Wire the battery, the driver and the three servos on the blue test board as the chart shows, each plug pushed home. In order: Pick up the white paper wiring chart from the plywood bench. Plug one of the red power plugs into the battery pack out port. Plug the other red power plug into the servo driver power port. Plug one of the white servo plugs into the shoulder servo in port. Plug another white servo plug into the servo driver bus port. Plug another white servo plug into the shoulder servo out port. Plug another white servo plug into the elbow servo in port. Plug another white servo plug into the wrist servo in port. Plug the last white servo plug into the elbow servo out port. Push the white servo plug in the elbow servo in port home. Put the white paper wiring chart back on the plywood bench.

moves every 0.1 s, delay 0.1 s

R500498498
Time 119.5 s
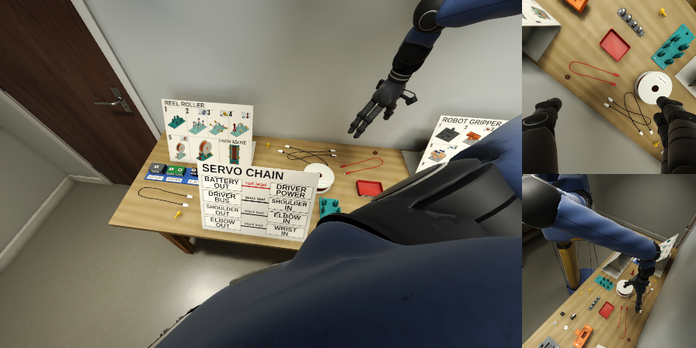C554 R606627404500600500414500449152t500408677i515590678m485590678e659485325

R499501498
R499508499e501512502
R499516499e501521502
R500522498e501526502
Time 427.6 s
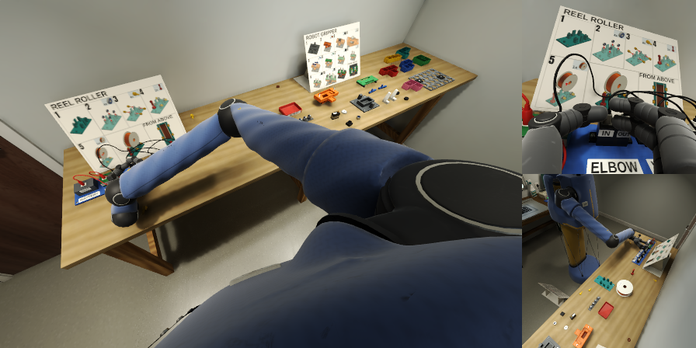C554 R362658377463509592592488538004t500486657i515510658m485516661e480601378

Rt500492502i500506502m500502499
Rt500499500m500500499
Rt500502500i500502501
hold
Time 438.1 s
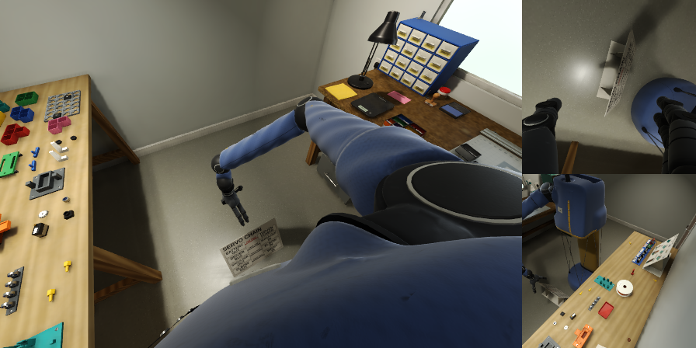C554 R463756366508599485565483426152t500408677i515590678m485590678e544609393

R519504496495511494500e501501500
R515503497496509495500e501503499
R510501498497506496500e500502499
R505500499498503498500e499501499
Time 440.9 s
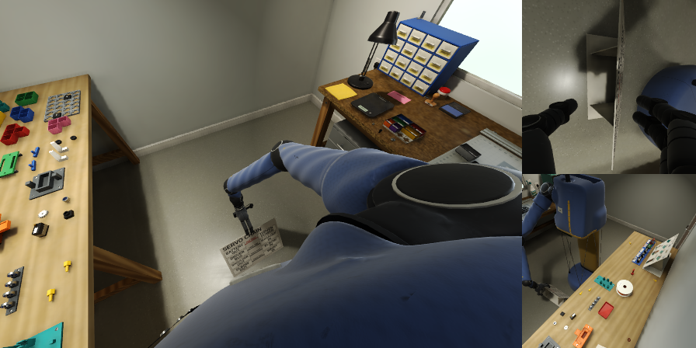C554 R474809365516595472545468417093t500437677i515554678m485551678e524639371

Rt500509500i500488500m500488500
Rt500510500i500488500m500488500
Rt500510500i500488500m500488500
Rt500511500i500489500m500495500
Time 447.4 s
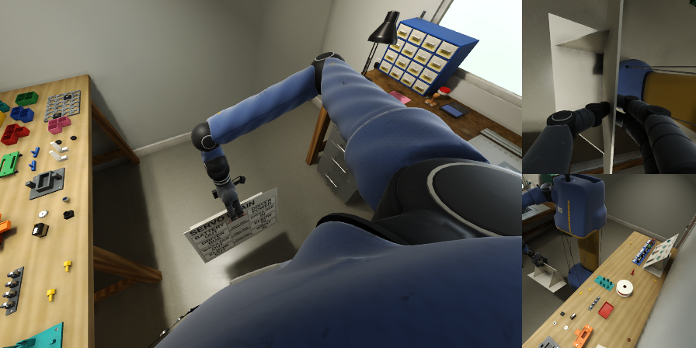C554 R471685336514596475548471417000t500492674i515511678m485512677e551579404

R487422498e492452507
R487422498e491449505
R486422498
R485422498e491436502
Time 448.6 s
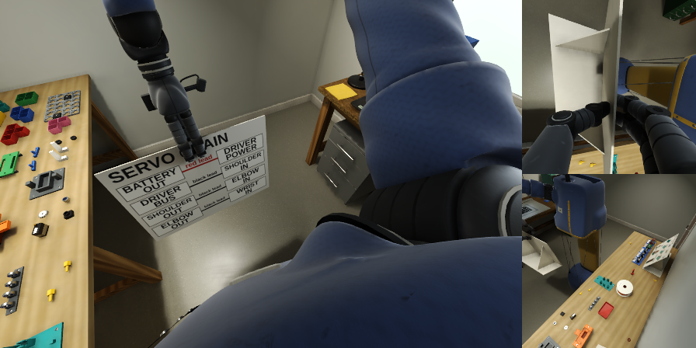C554 R456589335515595474548470418000t500492674i515511678m485512677e544501399

R496478499t500521489i500478489e505469486
R497489499e504485493
R498494499
hold
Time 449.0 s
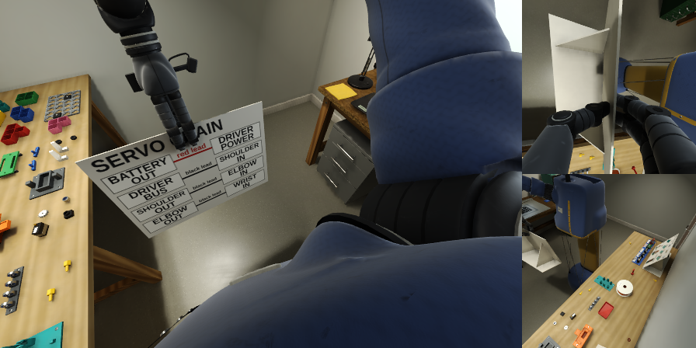C554 R455582335516595473548469418000t500492674i515511678m485512677e545486393

hold
hold
hold
hold
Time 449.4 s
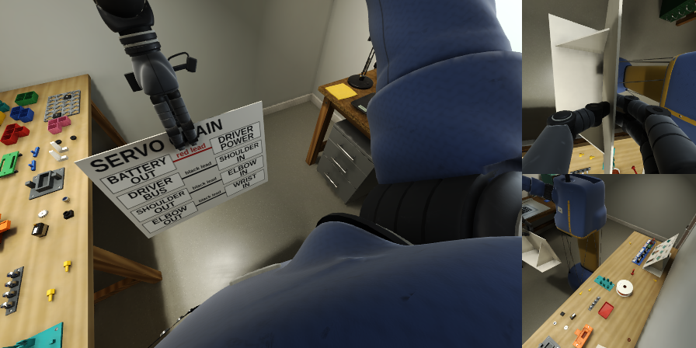C554 R455581335516595473548469418000t500492674i515511678m485512677e545485392

R499499497
hold
hold
hold
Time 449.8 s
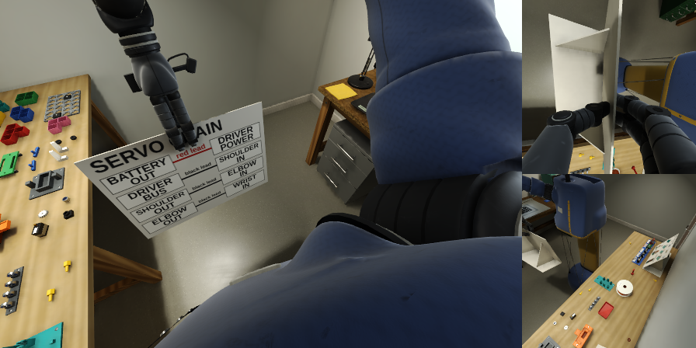C554 R455582335516595473548469418000t500492674i515511678m485512677e545486392

B500500501
B500500506
B500500514
B500500521
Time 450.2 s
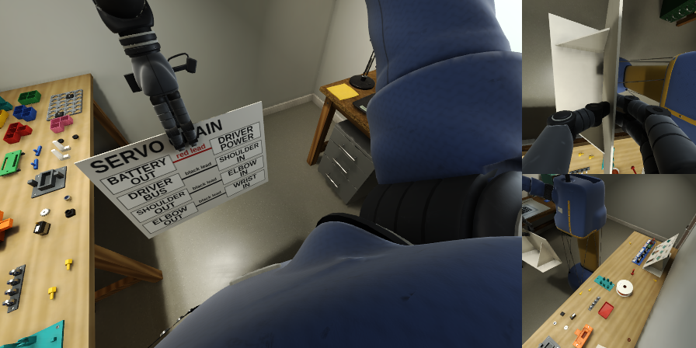C554 R455582335516595473548469418000t500492674i515511678m485512677e545486392

B500500528
B499500535
B499500542
B499500547
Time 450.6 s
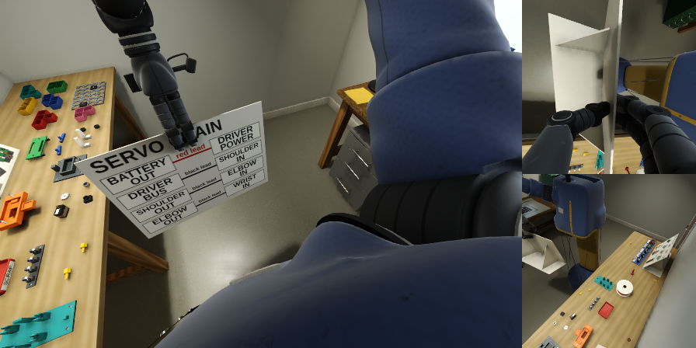C554 R455582335516595473548469418000t500492674i515511678m485512677e547486392

B499500552
B500500559
B500500565
B499500569
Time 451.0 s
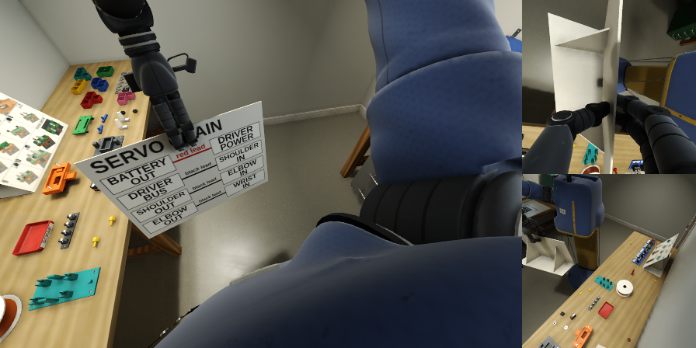C554 R454582335516595473548469418000t500492674i515511678m485512677e548486392

B499500572
B499500576
B499500579
B499500581
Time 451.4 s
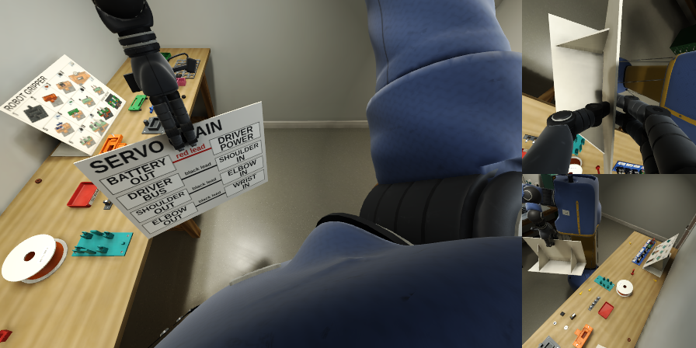C554 R455582335516595473548469418000t500492674i515511678m485512677e549486391

B499500582
Ri500478488 B499500584
B499500585
R500498498 B499500585
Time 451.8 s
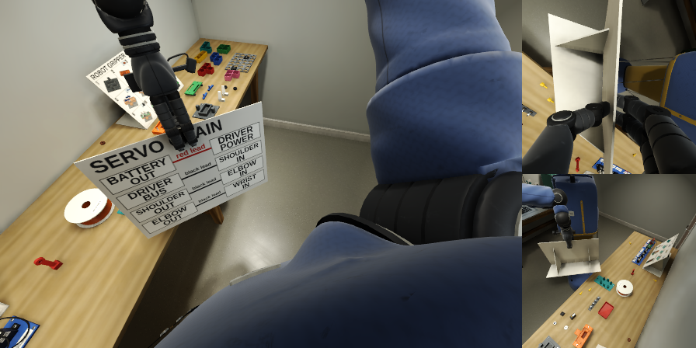C554 R455582335516595473548469418000t500492674i515511677m485512677e550486391

B499500584
B499500583
B499500580
B499500579
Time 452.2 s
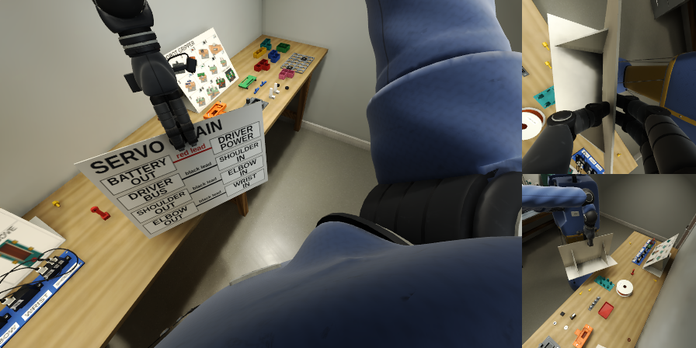C554 R455582335516595473548469418000t500492674i515511677m485512677e550486391

B499500576
B499500572
B499500568
B499500563
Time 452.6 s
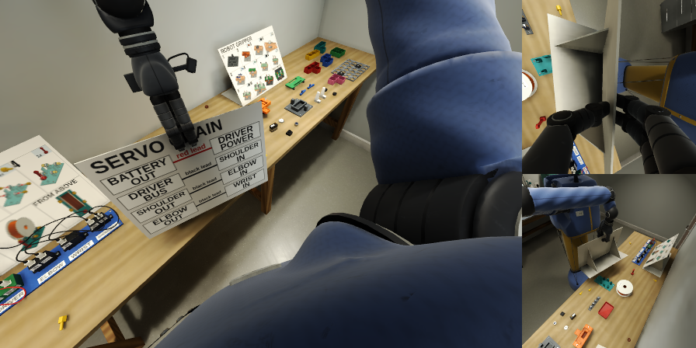C554 R455582335516595473548469418000t500492674i515511677m485512677e549486391

B499500558
B499500554
B499500547
B499500541
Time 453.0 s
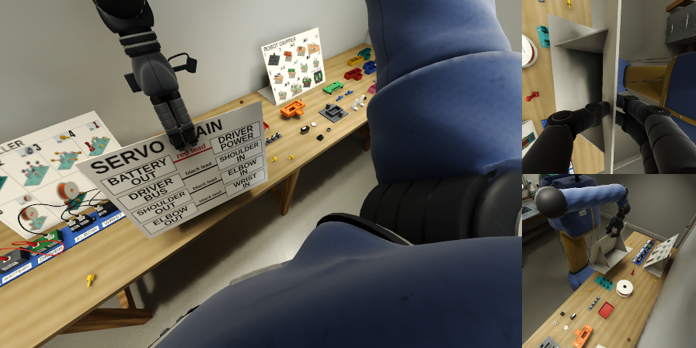C554 R455582335516595473548469418000t500492674i515511677m485512677e548486392

B500500535
B500500528
B499500520
B499500514
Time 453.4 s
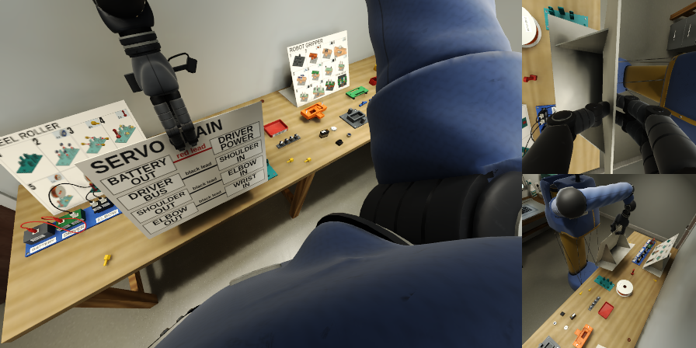C554 R455582335516595473548469418000t500492674i515511677m485512677e546486392

hold
hold
hold
R493502496e495494497
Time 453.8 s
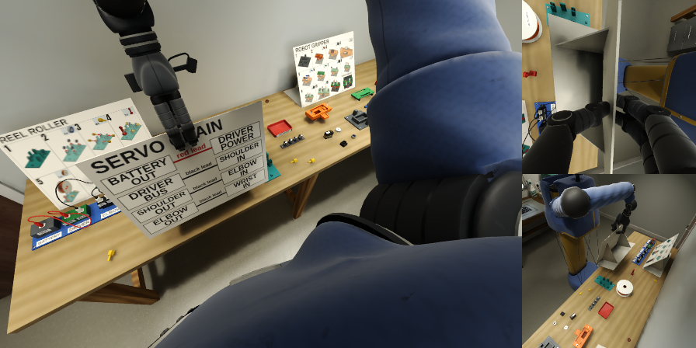C554 R455582335516595473548469418000t500492674i515511677m485512677e545486393

R486508494e488486492
R481516492t500520490i500477488e483482490
R480523492500499501500e480492494
R484530493e480509503
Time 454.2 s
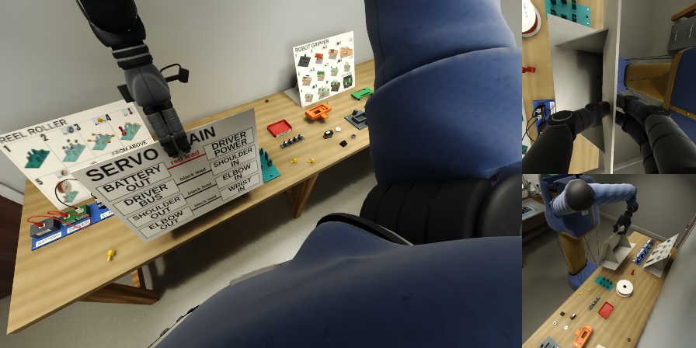C554 R449587333517595473548469418000t500492674i515511677m485512677e539480389

R488535496e483521509
R493533497
R497528498
R499519497
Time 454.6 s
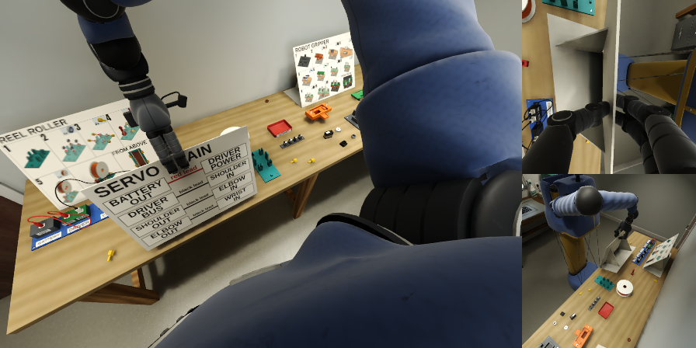C554 R445602331516595473549468419000t500492674i515511677m485512677e531486391

R498512498
R494506506
R490505514
R487506521e494502500
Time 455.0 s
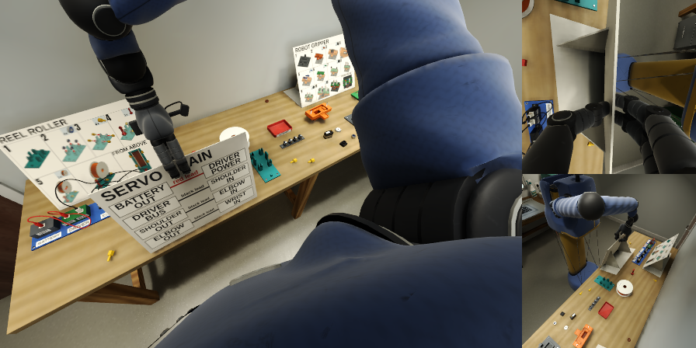C554 R443607333516595473549469419000t500492675i515511677m485512677e528491393

R486508524501500500500
R486509523
R488509520
R490508516
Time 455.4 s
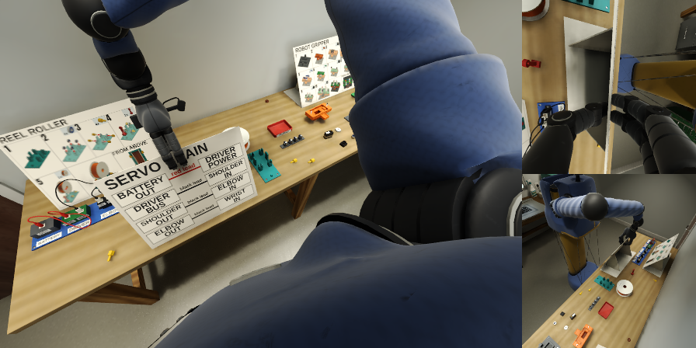C554 R437612343516595473549468419000t500491675i515511677m485511677e525492393

R492507512t500522489m500482492
R496504506
R499501500
hold
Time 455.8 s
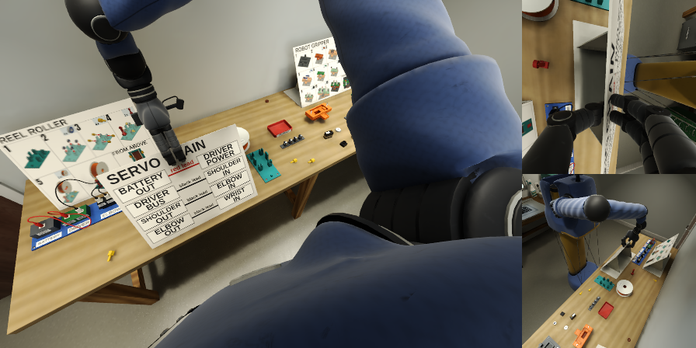C554 R434614348516595473549468419000t500491675i515510677m485511677e522494394

hold
R500500498t500512494i500488494m500491496
Rt500501500i500499500m500499500
Rt500499500i500501500m500501500
Rt500498500i500503500m500503500
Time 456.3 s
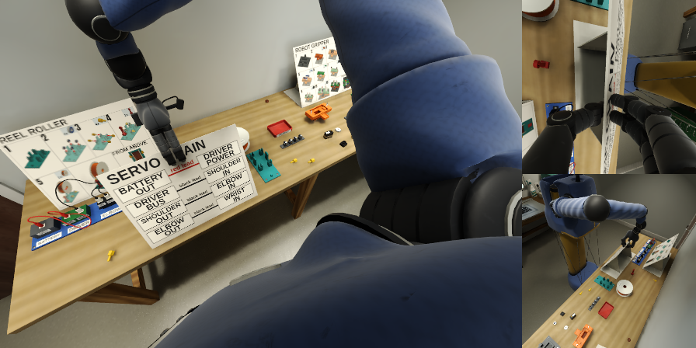C554 R434614348516595473549469418000t500490676i515511677m485511677e522494394

Rt500497499i500504500m500504500
Rt500491499i500509500m500509500
Rt500484500i500512501m500512501
Rt500484500
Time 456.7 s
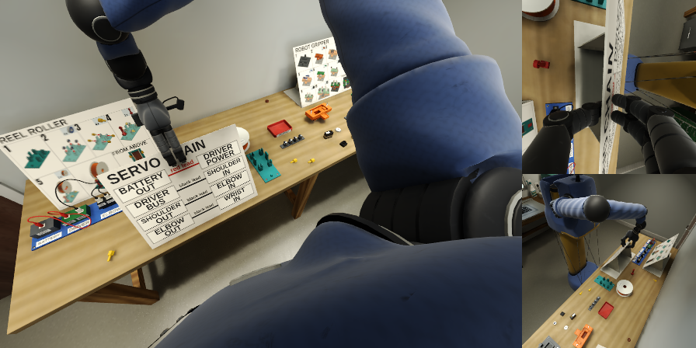C554 R434615348516595473549469418008t500484676i515515677m485516677e522494394

Rt500491501
Rt500499501
R496487504t500494501i500509500m500509500
R490466514t500487500i500516500m500516500e500479490
